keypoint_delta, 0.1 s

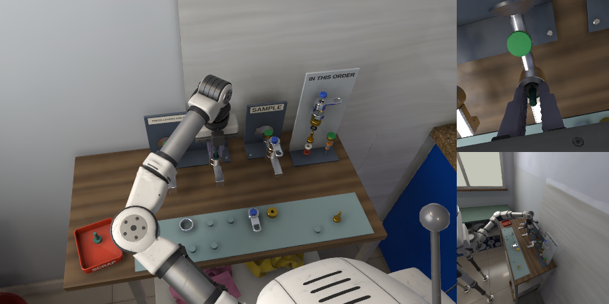R -12 818 689, 1 100 1, 98 -1 18, 16. Base. Camera 924, 2 76 64, 100 -3 0

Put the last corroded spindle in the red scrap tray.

R500505499500499500500499500
